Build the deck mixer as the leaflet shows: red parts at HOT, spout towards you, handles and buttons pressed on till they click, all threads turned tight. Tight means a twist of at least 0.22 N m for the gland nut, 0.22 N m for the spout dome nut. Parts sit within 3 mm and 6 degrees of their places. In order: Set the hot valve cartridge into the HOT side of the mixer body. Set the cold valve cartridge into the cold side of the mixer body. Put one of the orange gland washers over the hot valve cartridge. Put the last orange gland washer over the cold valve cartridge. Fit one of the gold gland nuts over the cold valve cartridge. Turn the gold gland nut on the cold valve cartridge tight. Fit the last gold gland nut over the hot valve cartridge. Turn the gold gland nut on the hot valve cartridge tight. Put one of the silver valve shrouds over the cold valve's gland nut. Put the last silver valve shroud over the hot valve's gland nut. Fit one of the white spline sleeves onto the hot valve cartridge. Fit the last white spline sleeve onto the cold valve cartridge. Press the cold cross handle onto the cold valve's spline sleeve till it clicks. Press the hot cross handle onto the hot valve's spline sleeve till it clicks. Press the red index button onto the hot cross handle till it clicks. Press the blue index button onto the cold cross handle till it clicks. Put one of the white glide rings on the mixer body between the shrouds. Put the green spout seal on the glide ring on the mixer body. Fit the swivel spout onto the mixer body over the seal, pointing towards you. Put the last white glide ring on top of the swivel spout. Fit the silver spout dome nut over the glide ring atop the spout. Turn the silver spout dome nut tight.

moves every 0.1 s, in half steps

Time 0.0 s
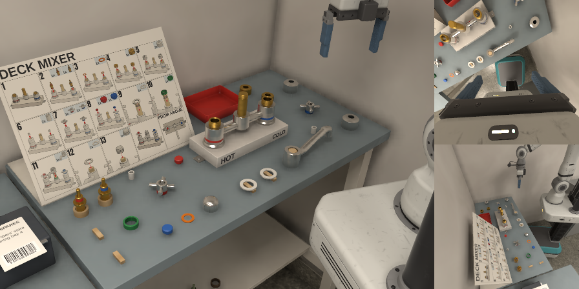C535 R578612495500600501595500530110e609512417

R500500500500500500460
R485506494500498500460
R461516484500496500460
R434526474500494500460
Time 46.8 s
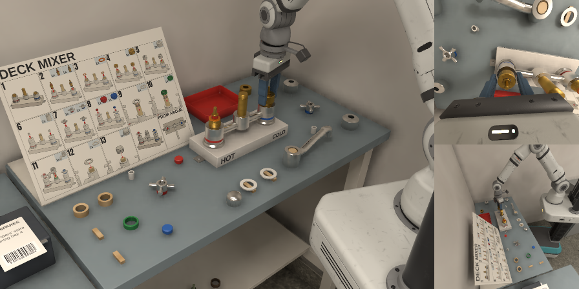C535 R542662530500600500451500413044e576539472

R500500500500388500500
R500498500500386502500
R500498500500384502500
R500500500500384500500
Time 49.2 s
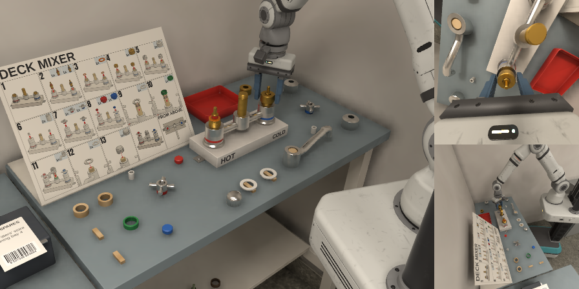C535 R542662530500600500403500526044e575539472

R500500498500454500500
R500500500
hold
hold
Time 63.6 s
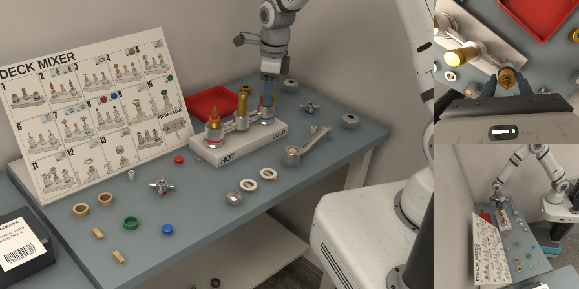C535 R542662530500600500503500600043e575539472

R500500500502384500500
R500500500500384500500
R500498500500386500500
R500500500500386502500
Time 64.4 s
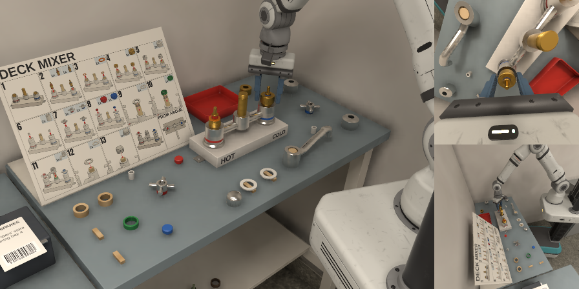C535 R542662530500600500401500516043e575539472

hold
R500500500500500500500
hold
hold
R502500500500500500488
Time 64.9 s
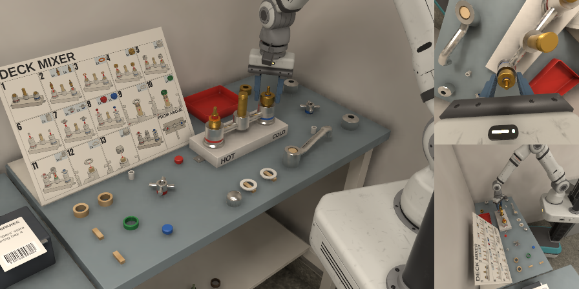C535 R542662530500600500401500515043e575539472

hold
hold
hold
R500500498500526500500
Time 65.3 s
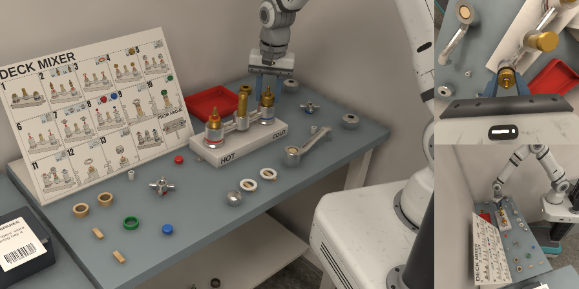C535 R542662530500600500401500517036e575539472

R500500498500570500493
R500500498500602498504
R500500498500612498500
R500500498500614498500
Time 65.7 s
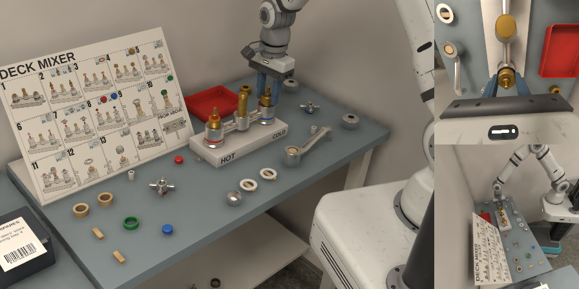C535 R542662530500600500436500577036e575539472

R500500498500616500500
R500500498498616500500
R500500498498614500500
R500500498498614500500
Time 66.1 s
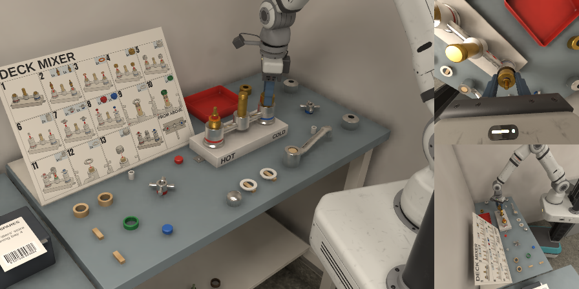C535 R542662530500600501514500599036e575539472

R500500498498616500500
R500500498498616500500
R500500498498614500500
R500500498498614500500
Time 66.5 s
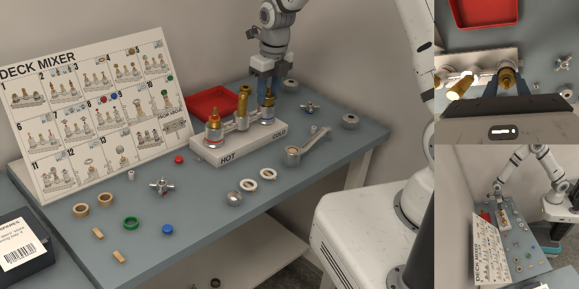C535 R542662530500600501582500557036e575539472

R500500498498616500500
R500500498498616500500
R500500498498614500500
R500500498500614500500
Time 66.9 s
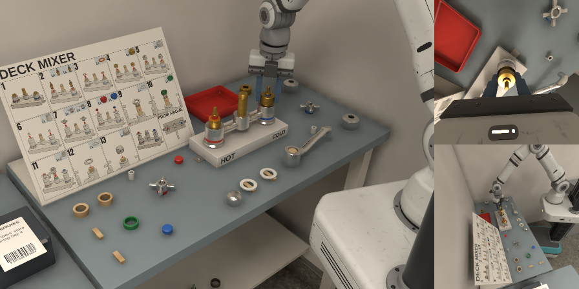C535 R542662530500600500597500477036e575539472

R500500498500616500500
R500500498500616500500
R500500498498614500500
R500500498498614500500
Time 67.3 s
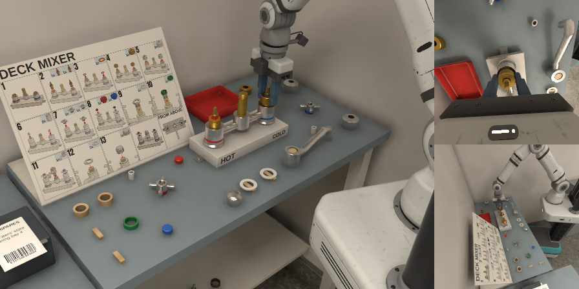C535 R542663530500600500558501418036e575539472

R500500498499616498500
R500500498499616498500
R500500498498614500500
R500500498498614500500
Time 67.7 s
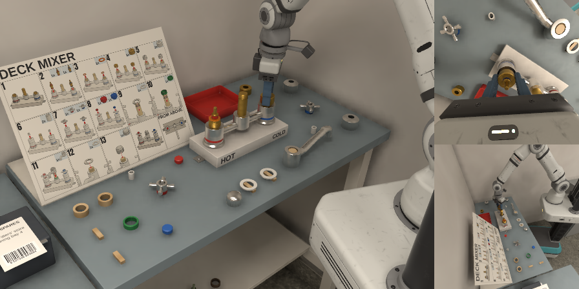C535 R542663530500600500469500405036e575539472

R500500498498616500500
R500500498498590500500
R500500498498546500500
hold
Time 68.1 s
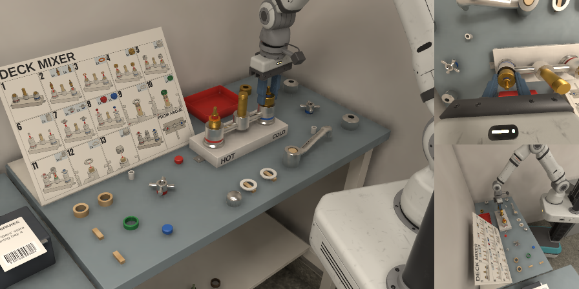C535 R542663530500600500426500433036e575539472

R500500498500502500500
hold
hold
R500500498500498500510
R500500498500498500508
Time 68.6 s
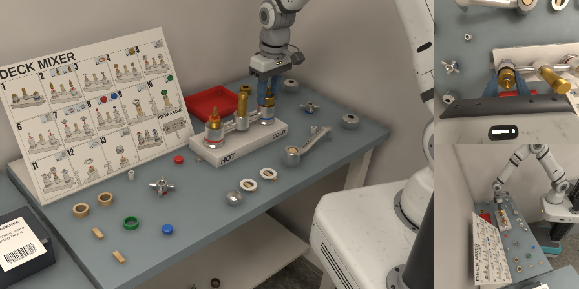C535 R542663530500600500426500433038e575539472

hold
hold
R500498502500476500500
R500498500500432500500
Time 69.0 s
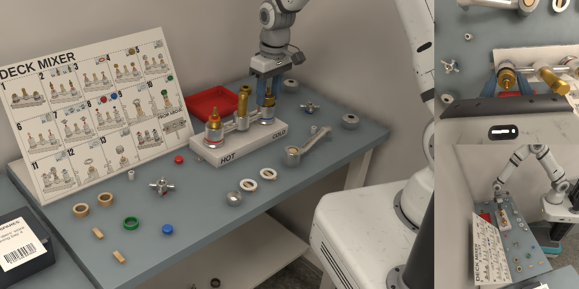C535 R542663530500600500427500432044e575539472

R500500500500398500500
R500500500500386502500
R500500500500384502500
R502498500500384500500
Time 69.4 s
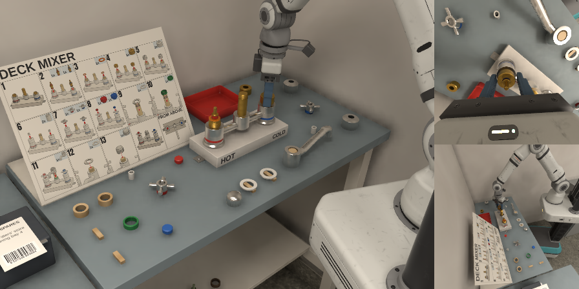C535 R542663530500600500489500401044e575539472

R500498500500386500500
R500498500500386500500
R500500500500386500500
R500500500500384502500
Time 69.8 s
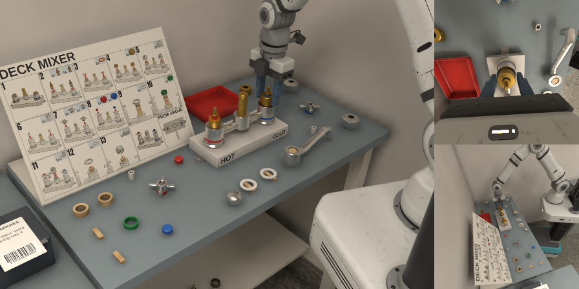C535 R542662530500600500566500425044e575539472

R500500500500384502500
R500500500500386500500
R500500500500386500500
R500500500500386500500
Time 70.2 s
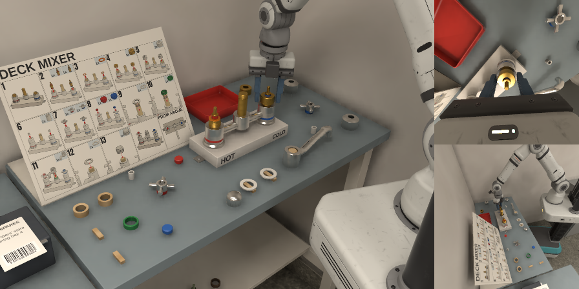C535 R542663530500600500600500498044e575539472

R502498500500386500500
R500498498500384502500
R499498498500384502500
R500500500500386500500
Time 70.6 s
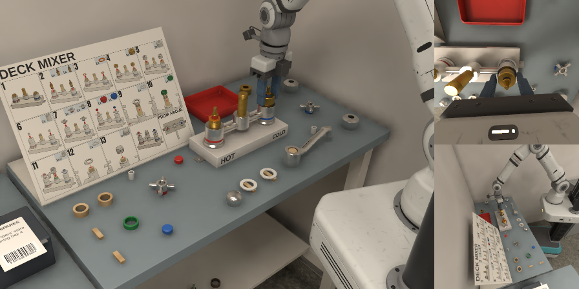C535 R542662530500600500561500580044e575539472

R500500500500386500500
R500500500500386500500
R500500500500384502500
R500500500500384502500
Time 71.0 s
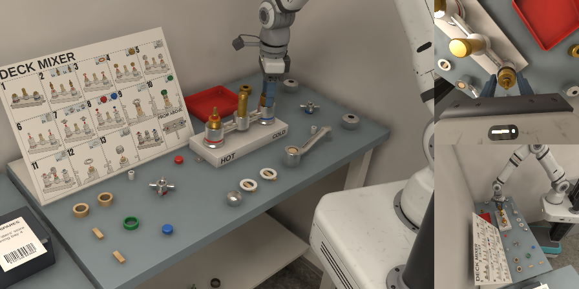C535 R542662530500600500493500600044e575539472

R502500500502386500500
R502498500502386500500
R500498500500386500500
R500500500500386500500
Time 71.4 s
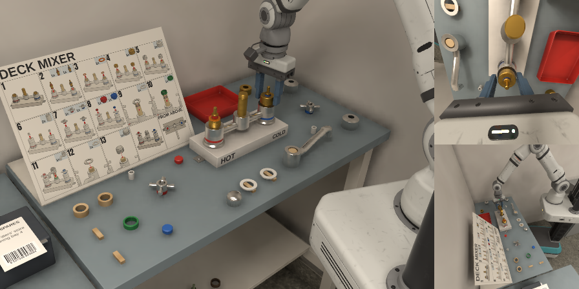C535 R542662530500600500416500554044e575539472

R500500500500410502500
R500498498500454502500
R500498500500486500500
hold
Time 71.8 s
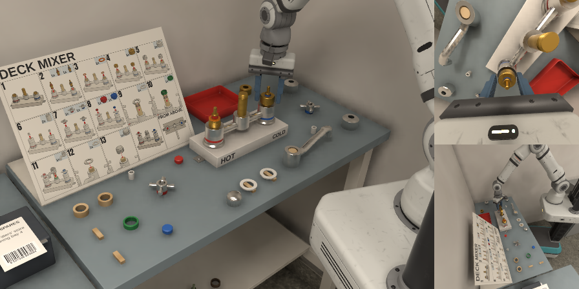C535 R542662530500600500401500515044e576539472

hold
R500500500500502500484
hold
hold
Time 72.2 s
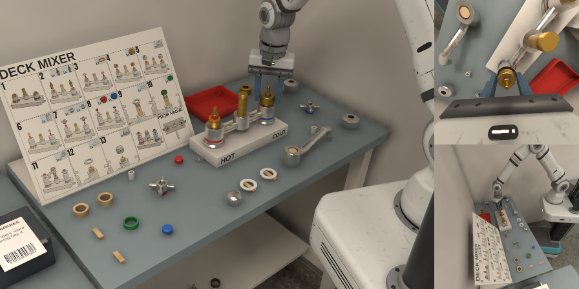C535 R542662530500600500401500515038e575539472

hold
hold
hold
R500500498500522500500
R500500498500564500490
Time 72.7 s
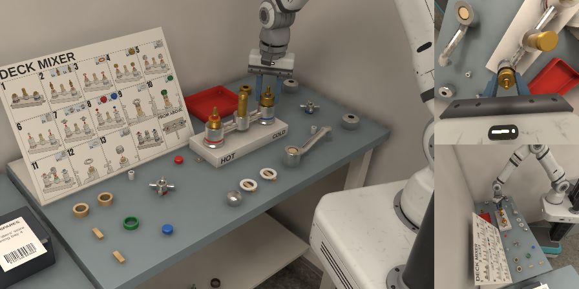C535 R542662530500600500402500521036e575539472

R500500498500594500500
R500500498500606500500
R500500498500606500500
R500500498500606498500
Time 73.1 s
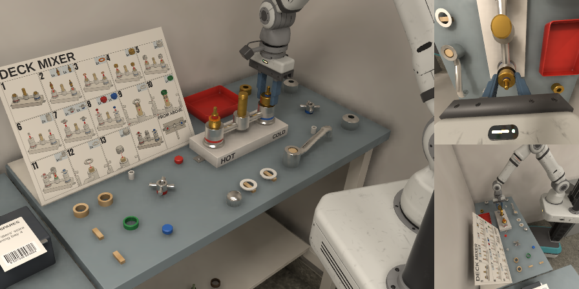C535 R542662530500600500440500580036e575539472

R500500498500606498500
R500500498500608500500
R500500498500608500500
R500500498498606500500
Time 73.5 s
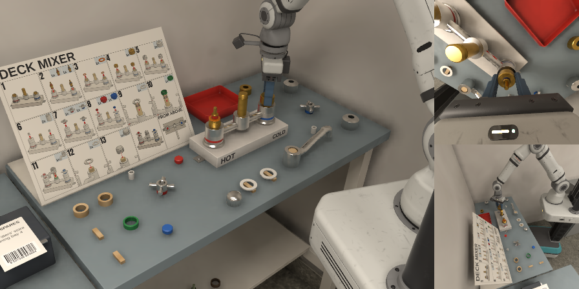C535 R542662530500600500513500599036e575539472

R500500498498606500500
R500500498498608500500
R500500498498608500500
R500500498498606500500
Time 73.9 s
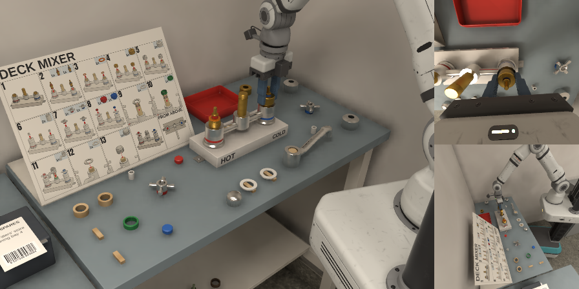C535 R542663530500600500578500562036e575539472

R500500498498606500500
R500500498498606500500
R500500498498608500500
R500500498498608500500
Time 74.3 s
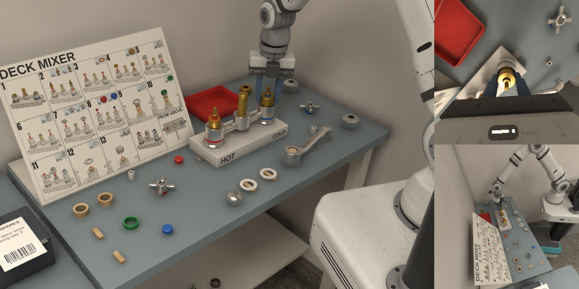C535 R542663530500600500600500490036e575539472

R500500498498606500500
R500500498498606500500
R500500498499606498500
R500500498499606498500
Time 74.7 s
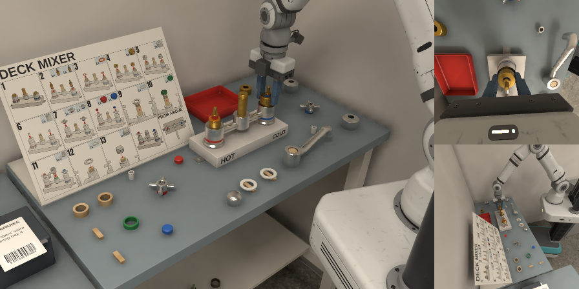C535 R542663530499600500572501430036e575539472

R500500498499608498500
R500500498498608500500
R500500498498606500500
R500500498498608500500
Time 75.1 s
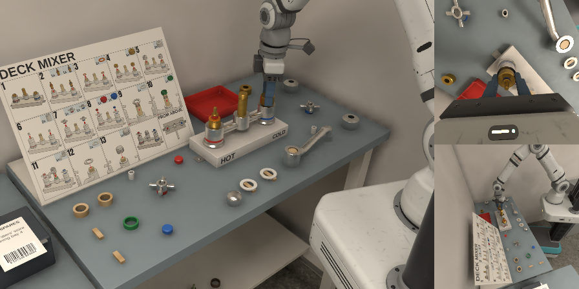C535 R542663530500600501504501400036e575539472

R500500498498588500500
R500500498498546500500
hold
hold
R500500498500506500510
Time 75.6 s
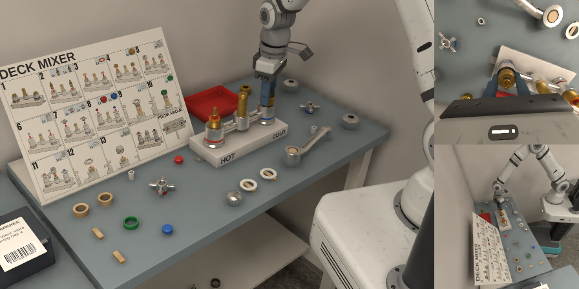C535 R542663530500600500459500409036e575539472

R500500498500506500509
hold
hold
hold
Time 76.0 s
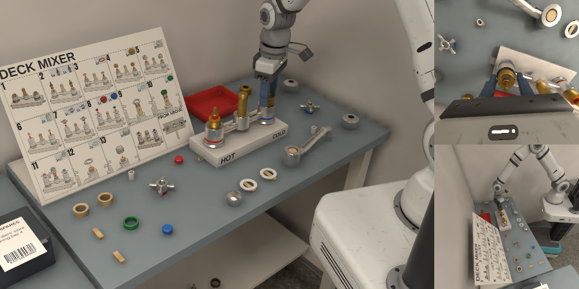C535 R542663530500600500456500410045e575539472

hold
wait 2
R500472500500500500507
R500444502500496500500
R498428508500478500500
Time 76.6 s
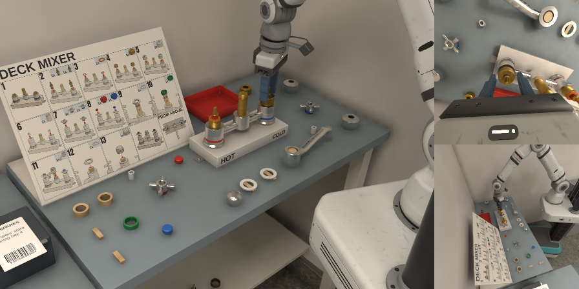C535 R542657530500600500457500410051e577537470

R496434517500456500500
R493460537500438500500
R489486553500428500500
R487506563498424500500
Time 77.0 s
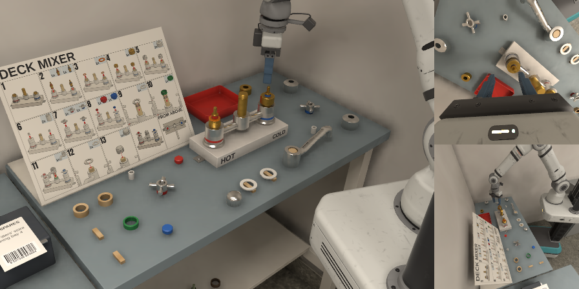C535 R541648535500600500489500401052e578536470

R487512563500422500500
R488520559500422502500
R489526555500422502500
R489534555502422500500
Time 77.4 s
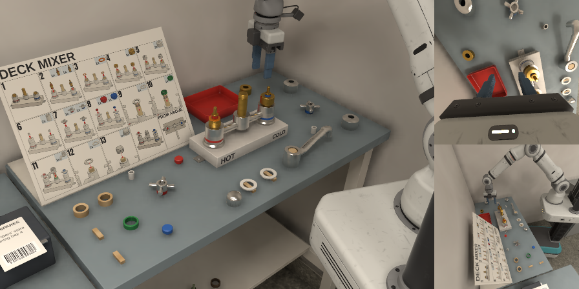C535 R538651548500600499544499410052e575546479

R490538551502420500500
R490540549502420500500
R490540551500422500500
R490540551500422500500
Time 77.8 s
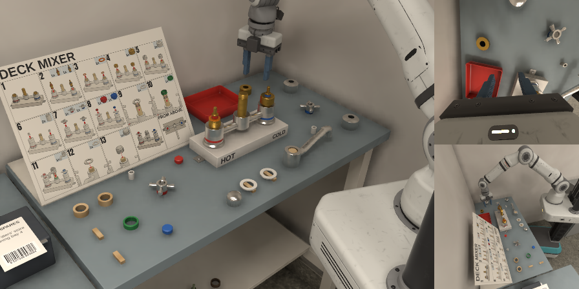C535 R536660560500600500589500455052e572557488

R490538551500422502500
R490538549501422502500
R490538549502422500500
R490538551502422500500
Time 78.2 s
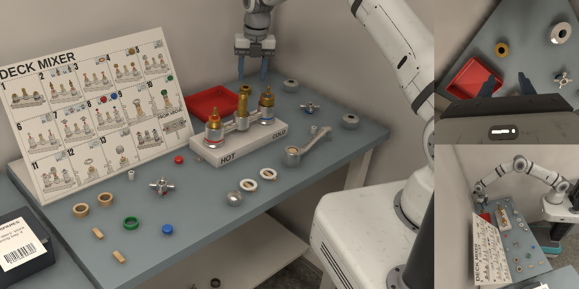C535 R534668571500600500600500510052e570570495

R490538551500422500500
R490538549500424502500
R491536545500430502500
R495522528502456500500
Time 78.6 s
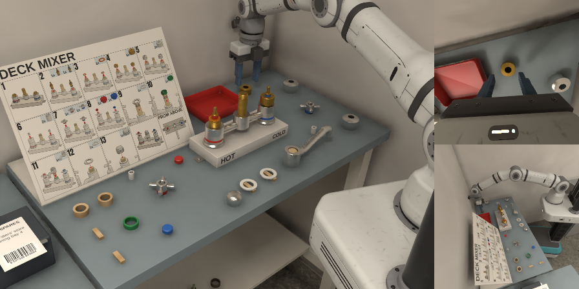C535 R531676581500600499580501560052e569588502

R498508510502482500500
hold
hold
R500510500
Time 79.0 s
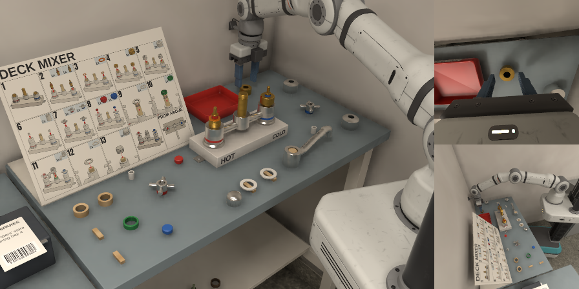C535 R531677582500600500575500566052e568591502

R500520498
R500528498
R500528500
R500522500
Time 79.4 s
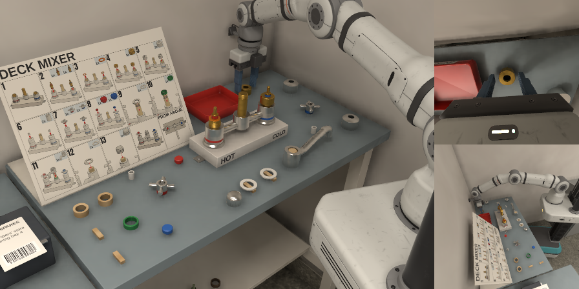C535 R531683582500600500575500566052e568594503

R500514500
R500506500
hold
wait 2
R500498500500500500480
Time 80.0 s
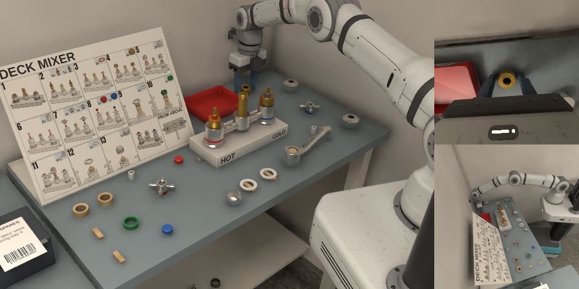C535 R531685582500600500575500566052e568595503

hold
hold
hold
hold
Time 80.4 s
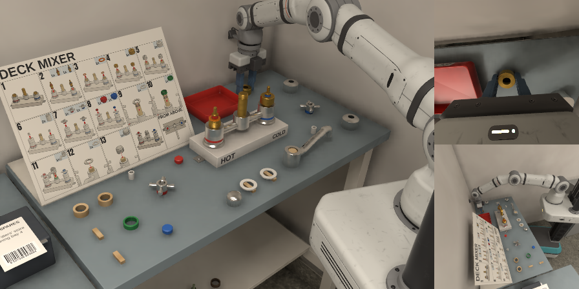C535 R531684582500600500575500566036e568595503

hold
hold
R500500500500500500494
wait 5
R500484492500496500500
R498466481500490500500
R497454462500480500500
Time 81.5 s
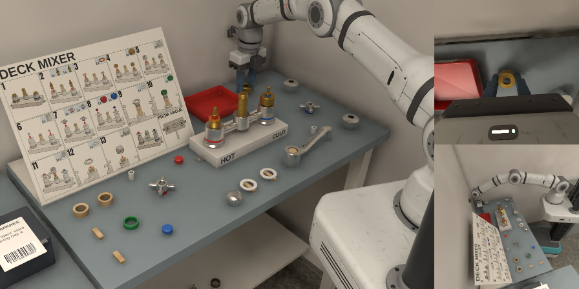C535 R531683582500600500574500567036e568590502

R496452441500472500500
R492448424500466500500
R489444411500460500500
R488442406500458500500
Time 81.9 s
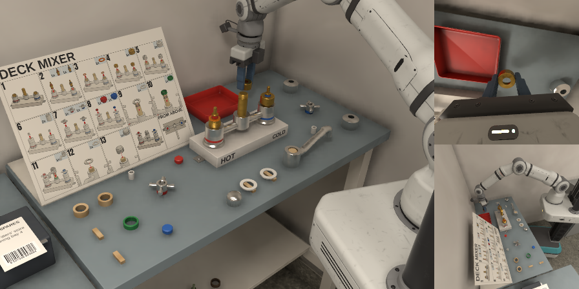C535 R529671566500600500555500584036e568569493

R488442408498458500500
R485444410498458500500
R481444409498458500500
R479444410500458500500
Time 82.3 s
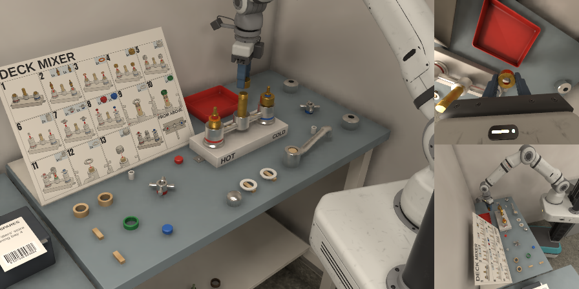C535 R526661550500600500530500595036e568551480

R476442412500458500500
R473444411498460500500
R469450410498460500500
R465464409500458500500
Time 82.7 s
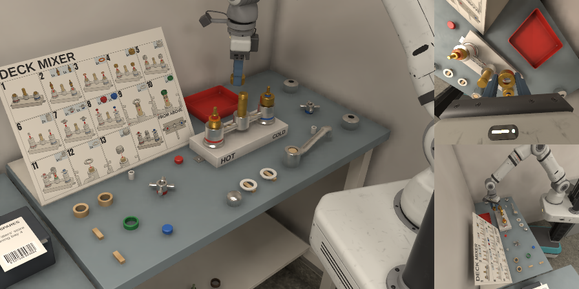C535 R520648528500600500497500600036e568539467

R461480406500458500500
R457494405498460500500
R458502409498462500500
R463508423500466500500
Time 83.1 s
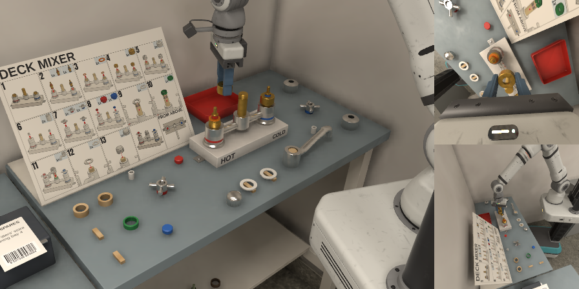C535 R511646509500600500468500595036e566534456

R471510441500474502500
R483512467498486501500
R495510488
R500506498500500500500
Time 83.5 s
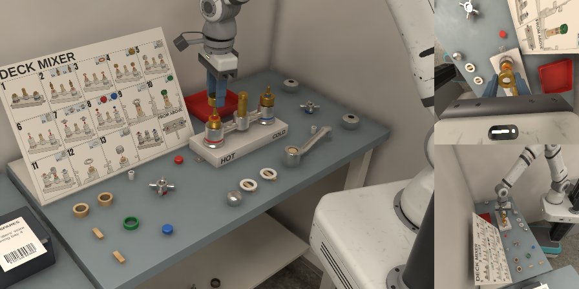C535 R507649501500600500456500590036e563533453

hold
hold
hold
R498516500
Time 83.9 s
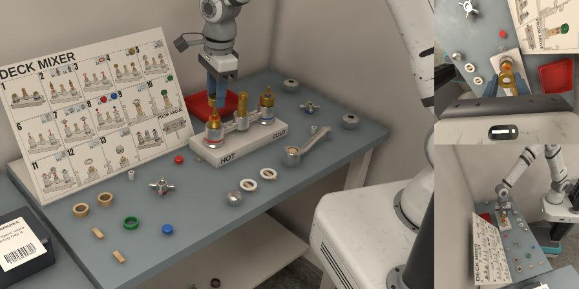C535 R507649501500600500457500590036e563533453

R498532500
R498546500
R500550500
R500538500
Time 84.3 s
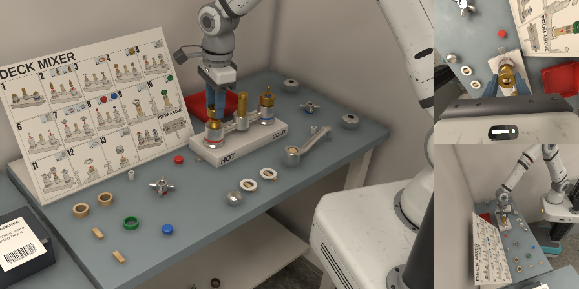C535 R507656501500600500457500590036e560537456

R500522500
R500512500
R502510499
R500508500
